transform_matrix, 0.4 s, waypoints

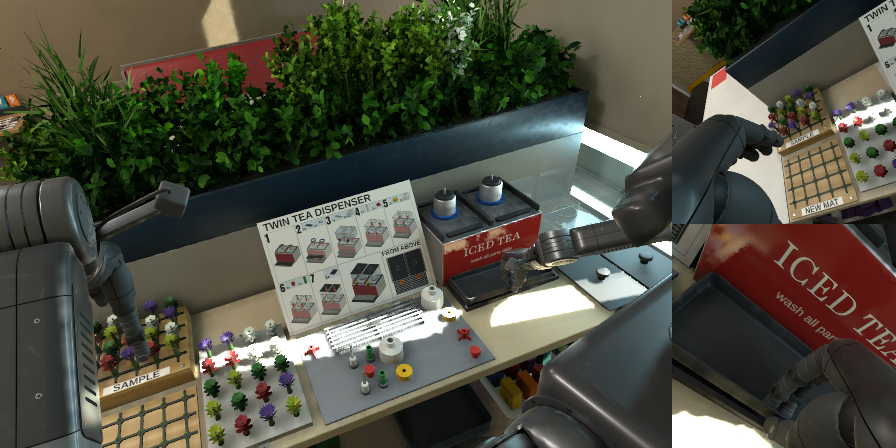R 473 -342 827, 1 0 -100, 98 -21 1, 2, tips 17 38 125, 26 54 126, 9 55 125, -10 42 56, -22 42 51. L 377 463 1313, 0 0 -100, -100 0 0, 96, tips 15 12 123, 21 -106 124, 4 -106 125, -13 -107 122, -28 -104 102. Base. Camera -88 405 1670, 74 -36 -56, -51 -85 -13
right matrix: 0.212 0.977 0.010 0.473 0.977 -0.212 0.000 -0.342 0.002 0.009 -1.000 0.827; gripper: 0.002; thumb: 0.017 0.038 0.125; index: 0.026 0.054 0.126; middle: 0.009 0.055 0.125; ring: -0.010 0.042 0.056; little: -0.022 0.042 0.051
left matrix: 0.000 -1.000 0.000 0.377 -1.000 0.000 -0.002 0.463 0.002 0.000 -1.000 1.313; gripper: 0.096; thumb: 0.015 0.012 0.123; index: 0.021 -0.106 0.124; middle: 0.004 -0.106 0.125; ring: -0.013 -0.107 0.122; little: -0.028 -0.104 0.102
base: 0.000 0.000 0.000

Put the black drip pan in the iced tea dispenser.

right matrix: 0.212 0.977 0.007 0.472 0.977 -0.212 -0.001 -0.342 0.000 0.007 -1.000 0.825; gripper: 0.020; thumb: 0.016 0.030 0.125; index: 0.024 0.068 0.124; middle: 0.007 0.063 0.125; ring: -0.010 0.040 0.061; little: -0.021 0.040 0.056
left matrix: 0.000 -1.000 0.000 0.377 -1.000 0.000 -0.001 0.463 0.001 0.000 -1.000 1.313
